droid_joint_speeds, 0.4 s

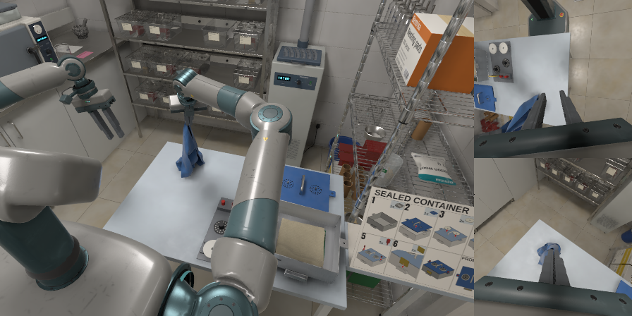R joints 102 3 -96 71 -94 66 41, 762 132 288, 40 25 -88, 49 -87 -2, 2. L joints 108 61 -96 99 111 -87 48, 588 349 301, 2 -27 -96, -16 95 -27, 35. Torso joints 767. Base. Camera -52 -285 912, 71 19 -68, 27 -96 2

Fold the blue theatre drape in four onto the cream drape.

[0.13, -0.13, 0.06, -0.18, 0.24, 0.33, 0.03, 0.98, 0.00, 0.09, 0.01, -0.03, 0.15, 0.02, 0.27, 0.72, 0.000, 0.000, 0.000, 0.000]
